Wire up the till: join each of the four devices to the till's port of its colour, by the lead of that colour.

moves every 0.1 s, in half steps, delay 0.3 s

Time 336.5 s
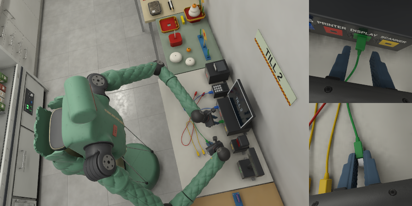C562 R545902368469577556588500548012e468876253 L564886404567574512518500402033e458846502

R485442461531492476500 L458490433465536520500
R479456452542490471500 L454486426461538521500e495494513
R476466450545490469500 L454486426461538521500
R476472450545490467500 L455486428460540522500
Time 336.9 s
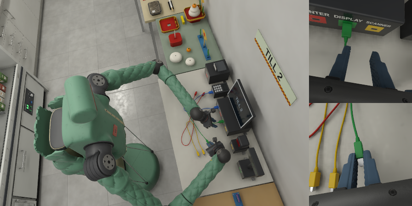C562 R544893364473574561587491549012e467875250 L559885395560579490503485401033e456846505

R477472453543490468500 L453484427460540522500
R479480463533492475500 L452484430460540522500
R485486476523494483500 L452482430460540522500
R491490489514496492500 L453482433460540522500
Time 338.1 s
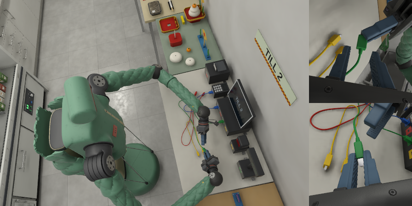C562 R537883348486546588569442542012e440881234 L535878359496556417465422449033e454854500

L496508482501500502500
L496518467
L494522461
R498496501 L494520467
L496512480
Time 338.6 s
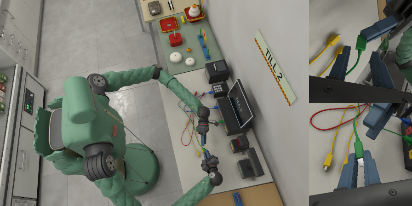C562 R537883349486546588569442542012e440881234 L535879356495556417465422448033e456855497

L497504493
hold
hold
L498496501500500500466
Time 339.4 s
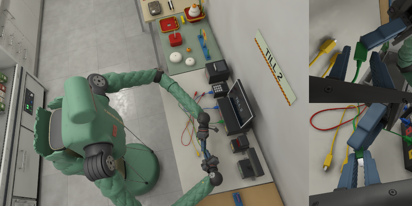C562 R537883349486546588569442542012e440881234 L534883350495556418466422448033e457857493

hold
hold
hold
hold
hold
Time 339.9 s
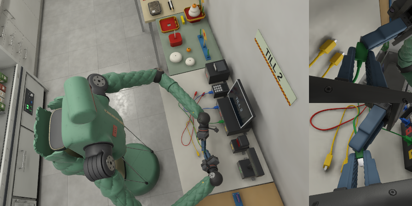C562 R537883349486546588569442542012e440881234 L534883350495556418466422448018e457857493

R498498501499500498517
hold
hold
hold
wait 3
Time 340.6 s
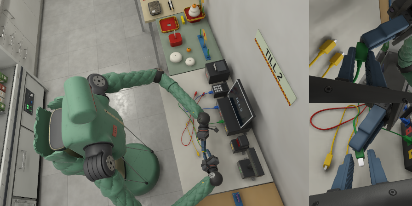C562 R537883348486546588569441542029e440881234 L534883350495556418466422448017e457857493

hold
R500490489 L497496503
R502480471
R504466444497502503500 L507500495505494498500
R501458423492506506500e499466457 L522504481512486493500
R496452408486510508500e497454444 L537506466522478486500
R491450406481512513500e496444436 L552512455530470483500
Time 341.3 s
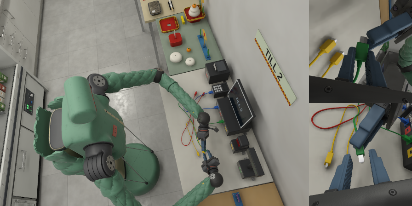C562 R538881344486546587569441542029e439878229 L535883350496557418466422448017e457857493

R494450402480512513500e501436434 L563512450534466478500
R499456404480512513500e504436439 L566512451536464478500
R507462403478512514500e508436444 L566510451536462478500
R517470401476514515500e514436452 L564508452536462478500
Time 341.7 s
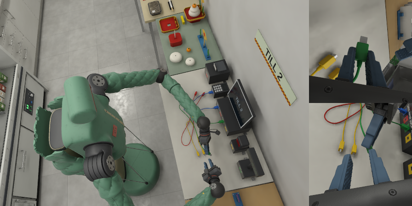C562 R537871325489555583576452543029e437866215 L544886342515569429469436430017e467851485

R532482403476514515500 L562508453536462478500
R544494406478514514500 L563506455536462478500
R554502409476514515500 L562506453536462478500
R556508414478512514500 L561506456536462478500e555460367
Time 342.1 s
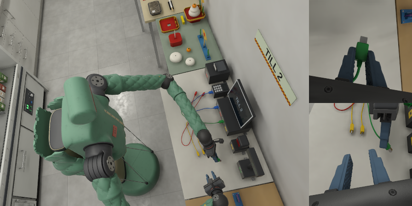C562 R540865306490565575584465542029e436855205 L556889332540579453480457412017e476850471

R551506427481512511500 L558508457536464478500e564428363
R539504444484510509500 L558510459534466478500e562412357
R520502467 L547514473526474484500e545424378
R507498486496502502500 L533518490514486492500e525446419
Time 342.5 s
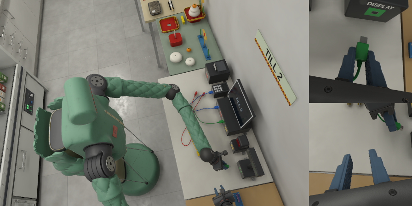C562 R550866286488575565591481538029e442844200 L570891322561578487501483402017e486846446

L518518505e512472458
L506508508e505490476
hold
hold
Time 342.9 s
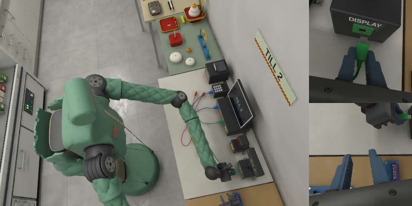C562 R556867277488579560593488534029e446841200 L581896315570570513518500402017e496828424

hold
hold
hold
L496496502
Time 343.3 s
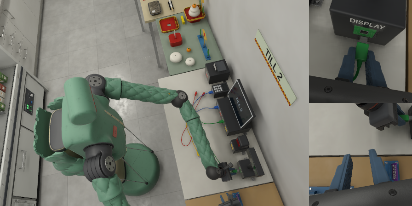C562 R556867278488579560593488534029e445841200 L582896316570571513518500402017e496828424

L499496503
L502496505e504492483
L505496507e507480482
R498496501 L509494505e508478479
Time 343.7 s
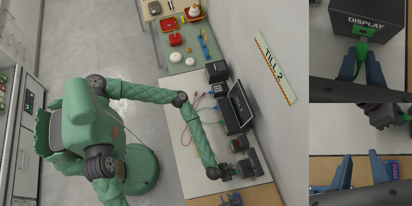C562 R556867277488579560593488534029e445841200 L582897316569571513518500402017e496828424

L509496505e507480477
L509496505e506482478
L508496503e504484479
L508496503e505484476
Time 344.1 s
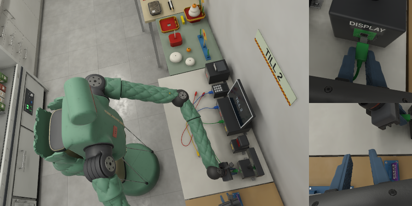C562 R556867278488579560593488534029e445841200 L584896317569571513518500402017e498823423

L511496504e503488477
L516496506e501496478
L518496505499500498500
L518496507
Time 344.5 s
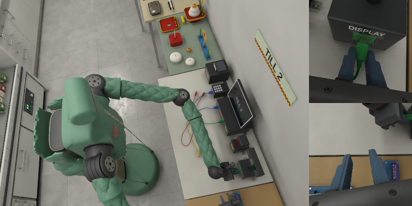C562 R556867278488579560593488534029e445841200 L585896317569571513518500402017e500819422

L520496506
L525496507
L527496508
L533496510
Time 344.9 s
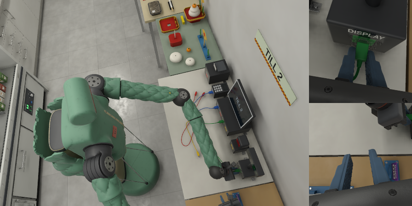C562 R556867278488579560593488534029e446842200 L586896317568572513518500402017e500818421

L535496511
L498498501499500498500
L495498502500500496500
hold
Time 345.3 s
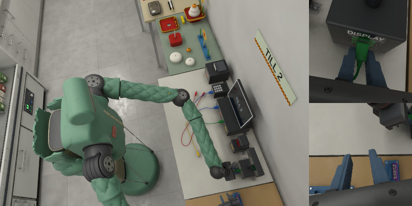C562 R556867277488579560593488534029e446842200 L587896317567573513519500402017e500818420

L496496502
hold
L496496502
L496496502499500498516
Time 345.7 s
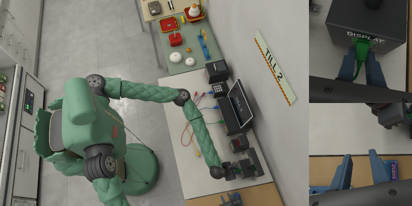C562 R557867278488579560593488534029e446841200 L587897317569571513519500402017e500818421

hold
hold
hold
hold
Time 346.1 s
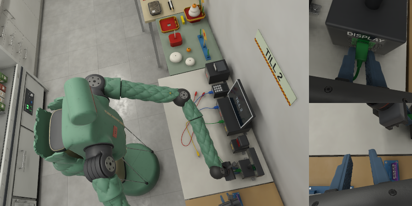C562 R556867277488579560593488534029e446841200 L587897317569571513519500402017e500818421

hold
L492490501
L478470499
L460452502496504502500
L441444519489510505500
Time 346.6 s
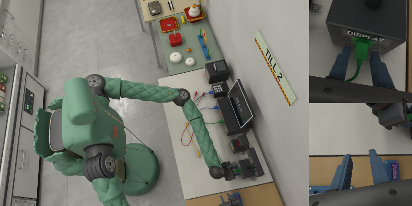C562 R556867277488579560593488534029e445841200 L587896317569571513519500402033e500818421

R493496510 L429450542479518511500
R490496531498500501500 L428466565470524517500e486496637
R483498556496502502500 L430478579468528521500e473502652
R476498579495502502500 L430482585466532522500e459508656
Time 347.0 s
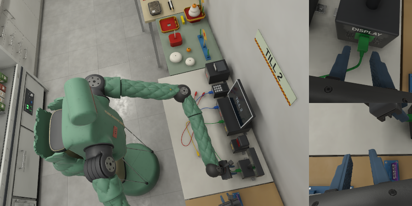C562 R557867277488579560593488534029e446841200 L579889318569572508515497401033e501815430

R470500592495502502500 L427482582464532522500e448508654
R469504599495504504500 L427480582462532523500e441500648
R471510598495504504500 L425480583462532523500e437492639
R471518598496502502500 L425478583463532521500e434486627
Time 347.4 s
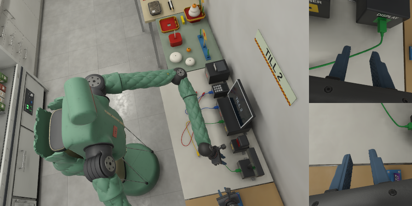C562 R553867290487580558594491534029e448845204 L563883335555580475496473404033e493814472

R472524595496502502500 L423478584463532521500
R472532591495504504500 L425478583464532522500e420514605
R470540592495504504500 L425476588462532523500e400558596
R472544586495502502500 L426476585463532521500e396576581
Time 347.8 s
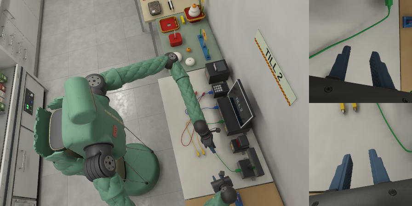C562 R547871311487582556595494532029e452852211 L548879353534576445481448417033e479811500

R472548586496502502500 L432476580465528520500e403574562
R474550584496502502500 L450480559472522515500e424570536
R477548576496502502500 L466486537482514508500e452552515
R482536558496502502500 L483492516491508504500e480530500
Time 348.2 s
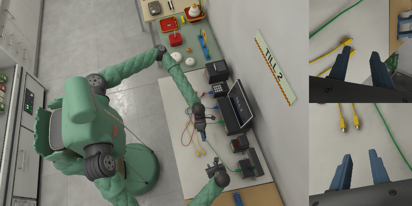C562 R543878327486583553595497530029e455858219 L535875368511565425475428435033e463819516

R487524541
R493508518
hold
R497496499
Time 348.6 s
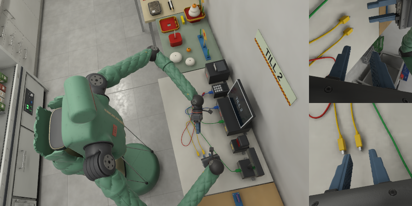C562 R538889343485585551596500529029e457866228 L528872377498554416474418448033e451828522

hold
hold
R494514507498500501500
R490530511
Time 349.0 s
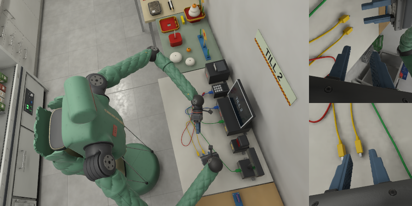C562 R538890346485585551596500529029e458867230 L528872377497554416474418449033e451828522

R488538512
R491538510
R493534510
R494528507e498518521
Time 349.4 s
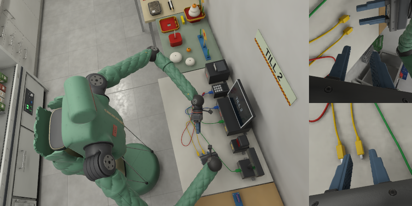C562 R536896347485585550596500529029e457869231 L528872377497554416474418449033e451828522

R496516506
R497508503
hold
hold
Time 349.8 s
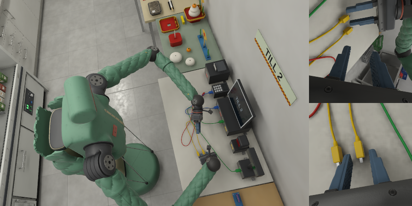C562 R536902349485585551596500529029e455872233 L528872377497554416474418449033e451828522

R498498501500500500471
hold
hold
hold
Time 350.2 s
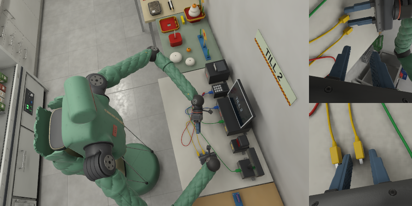C562 R536902349485585551596500529029e455872233 L528872377497554416474418449033e451828522

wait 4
R497496499
hold
hold
hold
R497468499 L498512486
R497442499503498497500 L498524470503500501500
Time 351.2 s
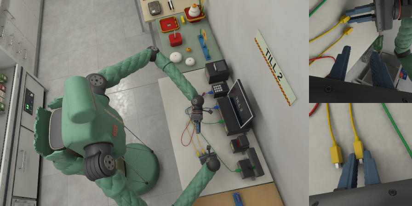C562 R536903349485585551596500529012e455872233 L528872377497554416474418449033e451828522

R495436509516488486500 L496526467
R488446523530476478500 L496520471
R482458534538470472500 L495512485500498500500
R481466537540468472500e472528515
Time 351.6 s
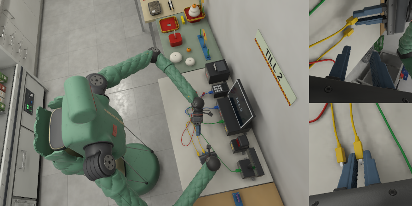C562 R535894349486583554595495532012e456869231 L528876373497555416475418448033e454830519

R481472537540468472500
R481472537538470472500
R484478529532476477500
R489484520521484484500
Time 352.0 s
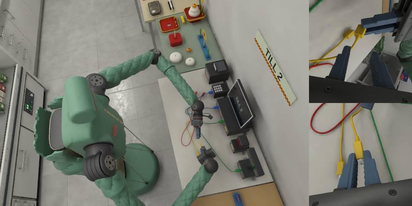C562 R532886356488568572581465547012e449874231 L527878370497555416475418448033e454831518

R492490512511492491500
hold
L498496501
hold
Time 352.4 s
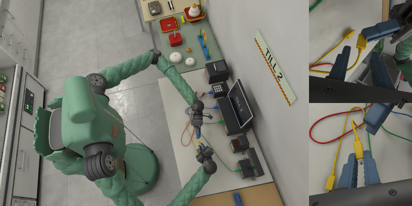C562 R530883361486557581570448549012e446877233 L528878371497555416476418448033e455831517

L498498496
L496508482499502498500
R498498501 L497516469
L495520465499502498500
L497516469
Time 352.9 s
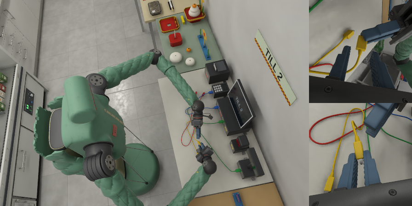C562 R530883361486557581569447549012e446877233 L528879369497554416475418448033e455832516

L495510478
L496504491
hold
L498498501
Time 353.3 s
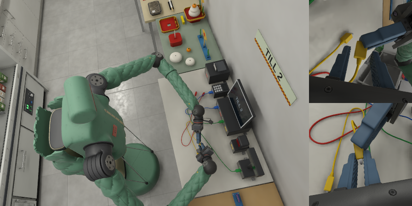C562 R530883361486557581569447549012e446877233 L527883362496554416474418448033e458835512

L498496501500500500466
hold
hold
hold
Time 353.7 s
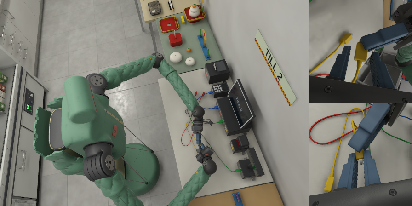C562 R530883361486557581569447549012e446877233 L527883362497554416474418448032e458835511

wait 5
L496496502
hold
hold
R498498501500500500517
hold
hold
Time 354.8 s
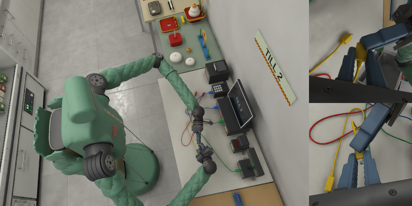C562 R530883361486557581569447549012e446877233 L527883362497554416474418448017e458835511

L496498502
hold
hold
R497494499
R502484484
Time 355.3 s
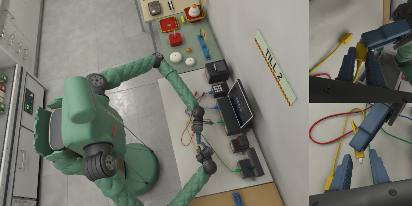C562 R530883361486557581569447549029e446877233 L527883362496554416474418448017e458835511

R504472463501500502500 L499496503502498499500
R503460448507510510500 L513500499508492494500
R498454442511522521500 L528504494517486490500
R494454441517532528500e451502469 L543508490527478486500
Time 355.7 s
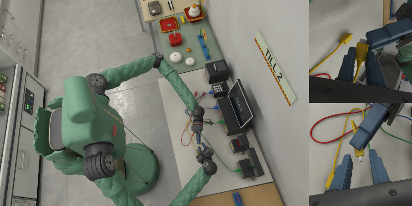C562 R531881357486557581570448549029e445875231 L527883362497555416474419448017e458835512

R491460449518536531500e443508475 L556512488535472480500
R489464455519536533500 L562512488539468479500
R491464456520536535500 L565510489538466477500
R491466456520536535500 L565512493538466477500
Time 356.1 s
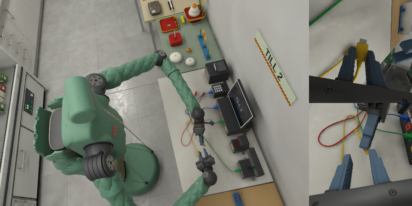C562 R530872345494546589586458528029e435874222 L536886360514568428475432431017e468824508

R491466456519538533500 L563510494539466479500
R492464453519538533500 L565508493540464478500
R492466453521536532500 L562506492538466477500e550508410
R492466453521536532500 L560506493538466477500e551502403
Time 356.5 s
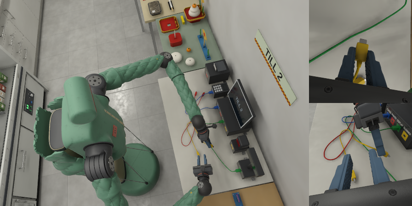C562 R529865335509533594598480498029e420873216 L550888357540580455485457411017e478822496

R491468456518534531500 L559506496539466479500e551502397
R495474465513528525500 L559510496539466479500e548504389
R497482477509518516500 L557514497535470480500e540506393
R498488490506510508500 L546522500525480487500
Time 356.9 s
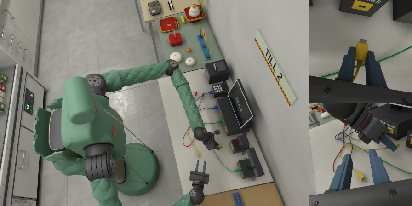C562 R527858324527523593595506471029e406871210 L564890355561579489504484401017e488822478

L527526506511490495500
L510518509
R495496504 L501506506
hold
